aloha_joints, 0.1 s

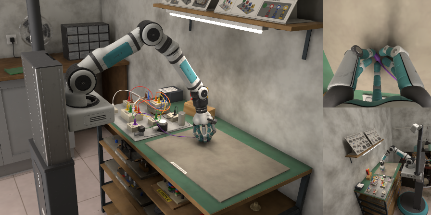R joints 11 53 91 -15 28 -124, 655 -142 25, 12 -15 -98, -58 79 -19, 26, tips 0 -20 146, 20 -7 146, 12 17 146, -13 18 146, -21 -7 146. Torso joints 750. Base. Camera -358 -1290 817, 50 78 -38, 85 -53 2
[0.184, 0.926, 1.590, -0.269, 0.495, -2.158, 0.17, 0.000, -0.020, 0.146, 0.020, -0.007, 0.146, 0.012, 0.017, 0.146, -0.013, 0.018, 0.146, -0.021, -0.007, 0.146, 0.750, 0.000, 0.000, 0.000]

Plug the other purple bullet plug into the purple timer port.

[0.188, 0.933, 1.579, -0.263, 0.501, -2.168, 0.17, 0.000, -0.022, 0.147, 0.020, -0.006, 0.146, 0.013, 0.017, 0.146, -0.013, 0.018, 0.147, -0.021, -0.007, 0.147, 0.750, 0.000, 0.000, 0.000]
